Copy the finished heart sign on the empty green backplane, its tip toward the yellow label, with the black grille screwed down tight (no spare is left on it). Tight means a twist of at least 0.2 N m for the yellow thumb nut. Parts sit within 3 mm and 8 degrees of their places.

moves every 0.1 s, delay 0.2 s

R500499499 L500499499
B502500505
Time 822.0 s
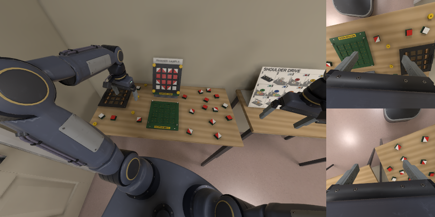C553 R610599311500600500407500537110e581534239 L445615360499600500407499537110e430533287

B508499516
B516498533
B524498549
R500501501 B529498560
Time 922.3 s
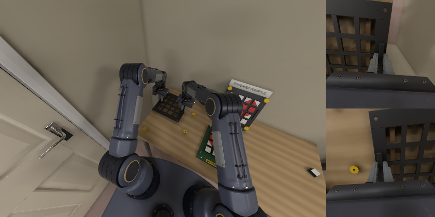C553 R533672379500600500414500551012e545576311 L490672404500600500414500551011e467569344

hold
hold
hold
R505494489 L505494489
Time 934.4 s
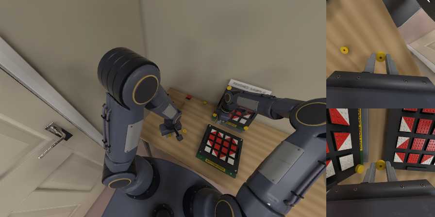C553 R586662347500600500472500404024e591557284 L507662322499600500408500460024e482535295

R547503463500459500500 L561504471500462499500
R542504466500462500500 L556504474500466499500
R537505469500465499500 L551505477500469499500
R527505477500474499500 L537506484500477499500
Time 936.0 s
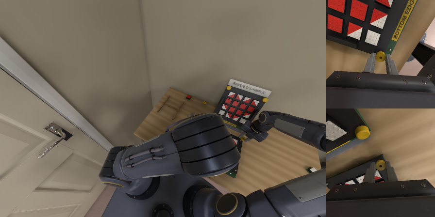C553 R617669322500600500565500424024e610559262 L549669304500600500474500403024e512549271

hold
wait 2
R500500499 L499501500
R500502499 L499502500
R500504499 L499504499
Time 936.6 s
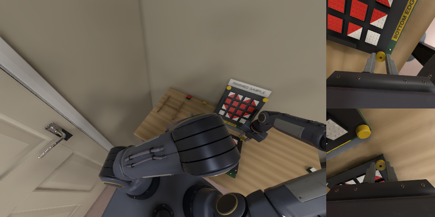C553 R617669322500600500565500424024e609559263 L549669304500600500474500403024e512549271

R499504500 L499504499
R499504500 L499505500
R498504500 L499504500
hold
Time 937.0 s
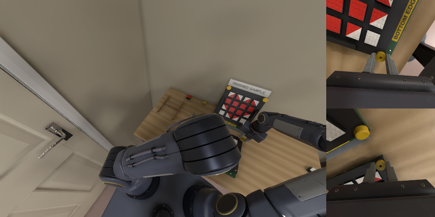C553 R617671322500600500565500424024e610560263 L549670304500600500474500403024e513550271

R498500500
hold
hold
R498500500500514500506 L499501499500515500505
R498500500500530500500 L499501499500532500500
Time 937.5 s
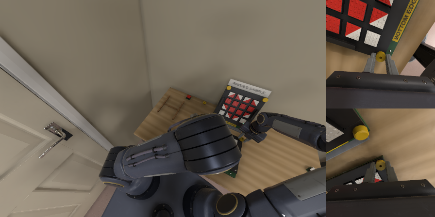C553 R618671322500600500565500424024e610561264 L549671304500600500474500403024e514551272

R498500500500545500500 L499501499500545499500
R498500500500553500500 L499501499500553499500
R498500499500557500500 L499501500500557499500
R498500499500558500500 L499501500500559500500
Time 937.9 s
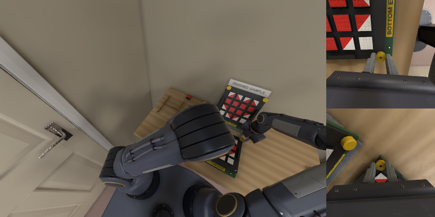C553 R618671322500600500523500403024e608559266 L549671304500600500433500426024e512550276

R498500499500559500500 L499500500500559500500
R498500499500559500500 L499500500500559499500
R498500499500559500500 L499500500500559499500
R498500499500559500500 L499500499500559500500
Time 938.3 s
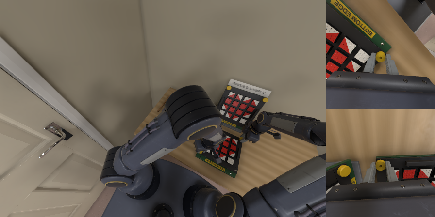C553 R618671322500600500445500417025e603556269 L549671304500600500400500499024e509548286

R498500499499557500500 L499500499500557500500
R498500499499558500500 L499500499499557500500
R497500499500558500500 L499500499499557500500
R497500499500558499500 L499500499500558499500
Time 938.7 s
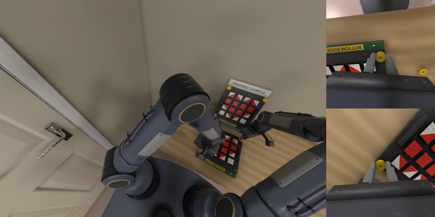C553 R618672322500600500401500485025e598554273 L549671304500600500432500573024e506548296

R497500499500558500500 L499500499500558499500
R497499499500557500500 L499500499499557499500
R497499499500558500500 L499500499499558500500
R497499499500558500500 L499500499500558500500
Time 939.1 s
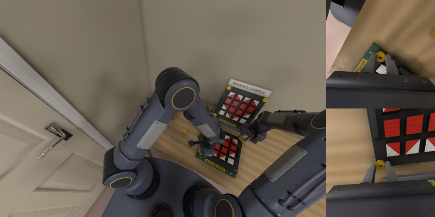C553 R618672322500600500422500563025e592553278 L549671304500600500508500600024e502550306

R497499499500557500500 L499500499500557500500
R497499499500558500500 L499500499499558499500
R497499499500557500500 L499500499499557499500
R497499499500558500500 L498500499500558500500
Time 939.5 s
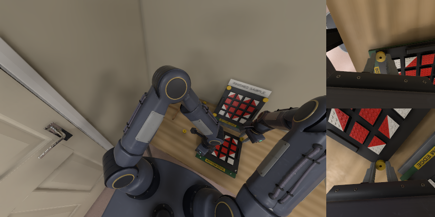C553 R618672322501600500493500600025e585552283 L549671304500600501579500562024e499554315

R497499499500558500500 L498500499500558500500
R497499499500558500500 L498500499500557499500
R497499500500558500500 L498500499499557499500
R497499500500556500500 L498500499499556500500
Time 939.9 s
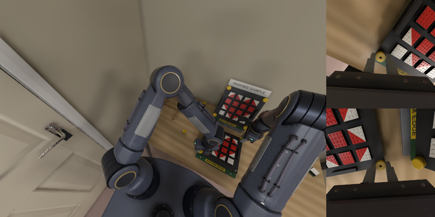C553 R618672322500600500569500572025e578553289 L549671304500600500599500483024e496559324

R497499500500549499500 L498500499500549500500
R497499500500539499515 L498500499500539500514
R497499500500523500508 L498500499500523500508
R497499500500509500500 L498500499499509500500
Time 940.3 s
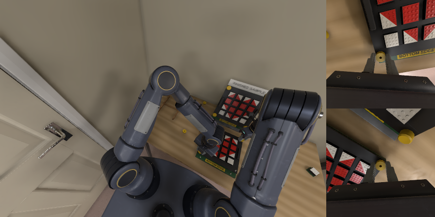C553 R618672322500600500600500506025e571556295 L549672304500600500561500421024e494564330

hold
L499499499500500500500
hold
hold
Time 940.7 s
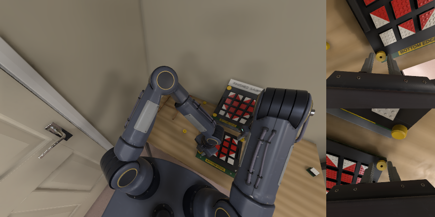C553 R617672322500600500600500492033e569557297 L549672303500600500549500413032e494566332

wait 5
R499499498 L498500500
hold
hold
hold
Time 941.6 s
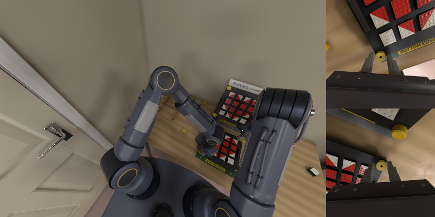C553 R617672322500600499600500493033e568557297 L549672303500600500550500413032e494566332

R500499500500486500500 L499499499500485500500
R500499500500469500500 L499499499500469500500
R500499499501455500500 L499499499500455500500
R499499499501447500500 L499500500500447500500
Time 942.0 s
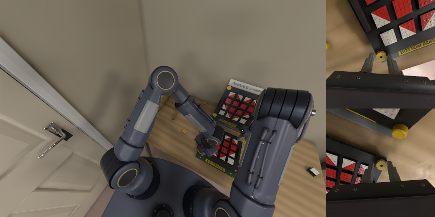C553 R617672321500600499600500499033e569556296 L549672304500600500556500417032e494565332

R499499499500444500500 L499499500500444500500
R499499500499442500500 L499499499500442501500
R499499500500442501500 L499499499500441501500
R499499499500441501500 L500500499500441500500
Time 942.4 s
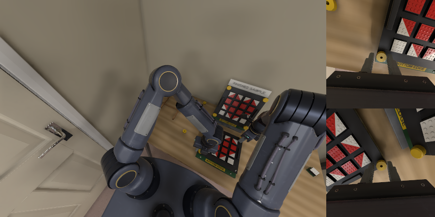C553 R617672321500600500577500564033e576554291 L549672304500600500596500473032e496560326

R499499499500442500500 L499500500501442500500
R499499500500443500500 L499499500500443501500
R499499500500443500500 L499499499500443501500
R499499499500442500500 L499499499500442500500
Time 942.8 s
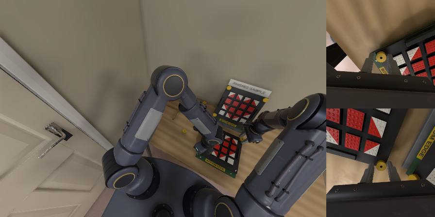C553 R617672321500600500503500600033e583552285 L549672304500600500584500554032e498555317

R499499499500443500500 L499499499500443500500
R499499499500443500500 L499499500500443500500
R499499500500442500500 L499500500500442501500
R499499499499442500500 L499500500500442501500
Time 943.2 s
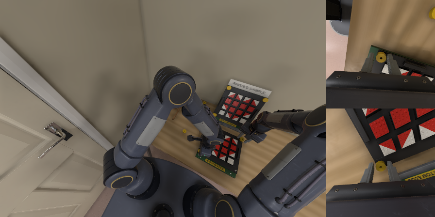C553 R617672321500600500429500570033e590552279 L549672303500600500519500598032e501551309

R499499500500442500500 L499500500500442500500
R499499500500443500500 L499499499501443500500
R498499499500443500500 L499499499500443500500
R499499499500442500500 L499499499500442500500
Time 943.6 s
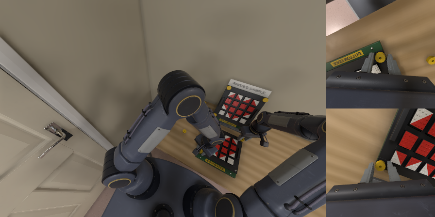C553 R618672322500600500400500495033e597554274 L549672304500600500440500580032e505549299

R499499500500442500500 L499500500500442500500
R499499500500442500500 L499500500500443500500
R499499500500442500500 L499499500500443500500
R499499500500443500500 L498499499500443500500
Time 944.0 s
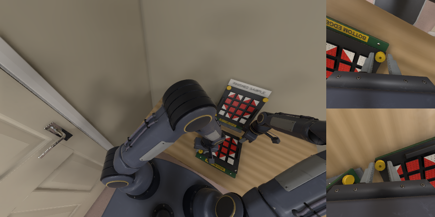C553 R618672322500600500436500424033e602556270 L549672304500600500400500510032e508548289

R498499499500442500500 L498499499500441500500
R499499499500445500500 L499500499500445500500
R499500499500450500500 L499500500500451500500
R499500500500460500488 L499500500500460500488
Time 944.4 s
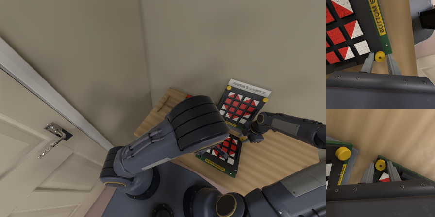C553 R617672322500600500513500401033e607559266 L549672304500600500426500433032e511549279

R498499500500477500500 L499499500500477500500
hold
hold
hold
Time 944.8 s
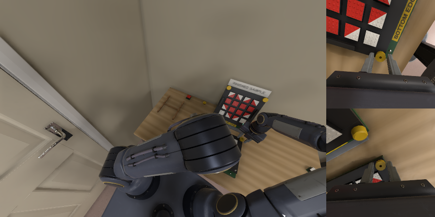C553 R617672322500600500564500423033e611561263 L549672304500600500473500404032e513551272

hold
R499499500500502500496 L499500499500503500495
R499499500500515500500 L499500499500515500500
R499499500500530500500 L499500499500530500500
R499499500500544500500 L498500499500544500500
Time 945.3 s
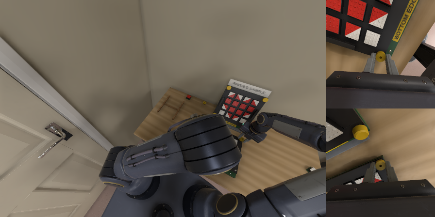C553 R617672322500600500564500423025e611561263 L549672304500600500473500404024e514551272

R499499500500553499500 L498500499500553500500
R499499499500557499500 L498500499500557500500
R499499499500559499500 L498500499499559500500
R499499499500558500500 L498500499499558500500
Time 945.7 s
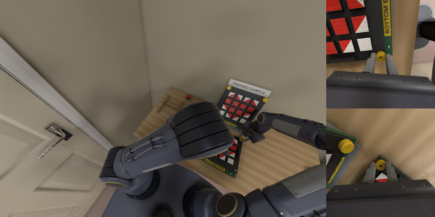C553 R617672322500600500514500401025e608559266 L549672304500600500426500433024e511549278

R499499499500558500500 L498500498500559500500
R499499498500557500500 L498500498500558500500
R499499498500558499500 L498500498499558500500
R499499498499559499500 L497500498499559500500
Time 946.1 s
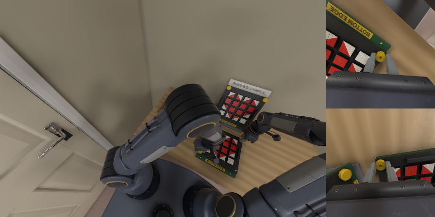C553 R617672322500600500436500423025e602556270 L549672304500600501400500510024e508548288

R498499498499558500500 L497500499499558500500
R498499498500558500500 L497500499499558500500
R498499498500558500500 L497500499500558500500
R498499498499557500500 L497499499500557500500
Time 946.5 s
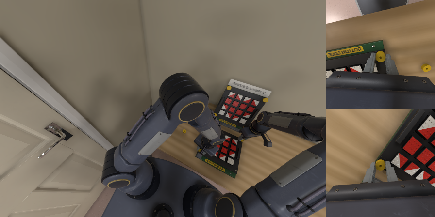C553 R618672322500600500400500495025e597554274 L549672304500600500440500580024e505548298

R498499498499558500500 L497499499500558500500
R497499498500557500500 L497499499500558500500
R497499498500557500500 L497499499500558500500
R497499498500558500500 L497499499500558500500
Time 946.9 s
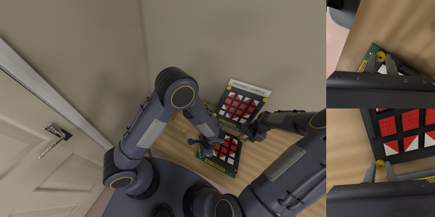C553 R618672322500600500429500571025e590553279 L549672303501600500518500598024e501551308

R497499498500558501500 L497499499500558500500
R497499498500557501500 L497499499500558500500
R497499498500559500500 L497499499500559500500
R497499499499559500500 L497499499500559500500
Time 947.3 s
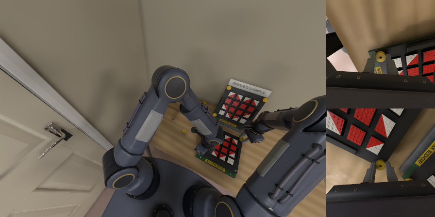C553 R618672322500600501503499600024e584552284 L549672303500600500584500554024e498555317

R497499499499558500500 L497499500500558500500
R497499499500557500500 L497499500500558500500
R497499499500557500500 L497499499500557500500
R497499499500551500500 L497499499500551500500
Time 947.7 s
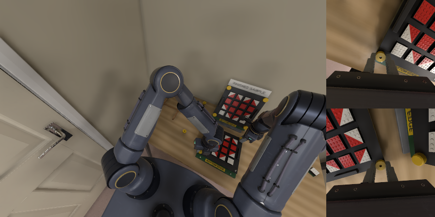C553 R618672321500600500576500565024e576554290 L549672303500600500597500474024e496560325

R498499499500539500515 L498499499499540500514
R498499499500523500508 L498499499499524500508
hold
hold
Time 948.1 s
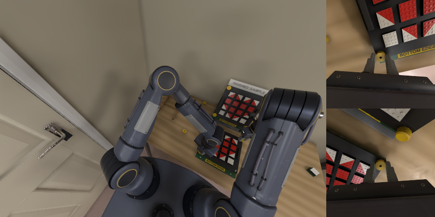C553 R618672321500600500600500500024e570556295 L549672303500600500556500417024e494565331

R499499500
hold
L499500500
hold
